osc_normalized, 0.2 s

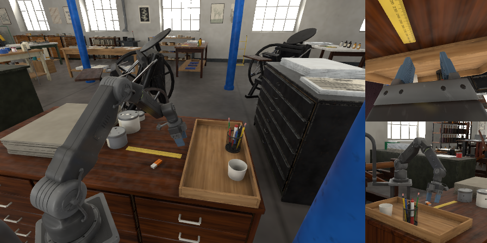R 515 215 899, 27 -21 -94, 70 71 4, 58. Camera 72 -425 1415, 51 73 -46, 82 -57 0

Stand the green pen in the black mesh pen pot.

[-0.256, 0.154, -0.137, 0.137, 0.173, -0.032, -0.23]
